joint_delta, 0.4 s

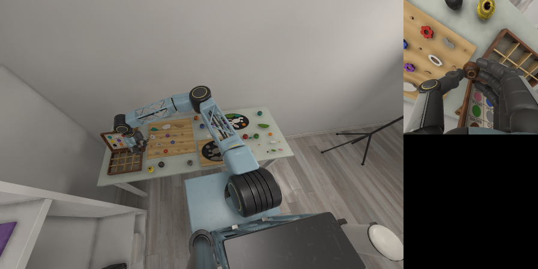R joints -4 91 80 92 -91 80 -20, 545 532 114, -1 0 -100, -45 89 0, 30, tips 0 -26 176, 30 20 178, 0 28 179, -30 21 177. Torso joints 714. Base. Head -12 57. Camera 9 190 992, 53 -11 -84, -20 -98 0

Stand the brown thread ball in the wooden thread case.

R434516496407498487473485t500506498i500500500m500493498r500500500 T496 B500500500
